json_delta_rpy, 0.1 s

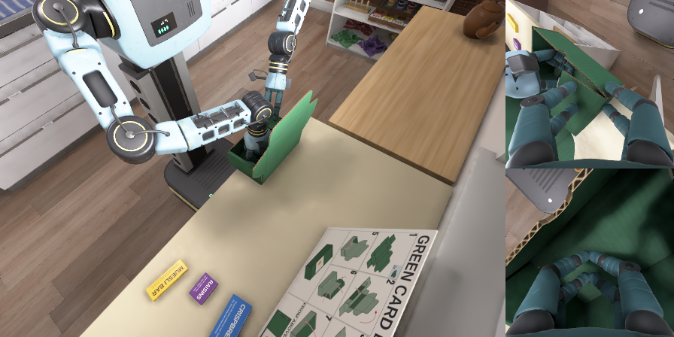R 414 -35 757, 1 -1 -100, 65 76 0, 0, tips 19 -6 130, 19 6 130, -19 5 131, -19 -7 131. L 368 92 819, 23 -57 -79, -40 68 -61, 38, tips 19 28 131, 19 -26 130, -19 -26 131, -19 28 131. Base. Camera 718 -396 1443, -36 39 -85, 78 62 -5

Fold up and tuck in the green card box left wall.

{"left": {"position": {"x": 0.3, "y": -1.2, "z": -0.7}, "rotation": {"roll": 3.8, "pitch": 0.6, "yaw": 0.0}, "grip": 0.30}}
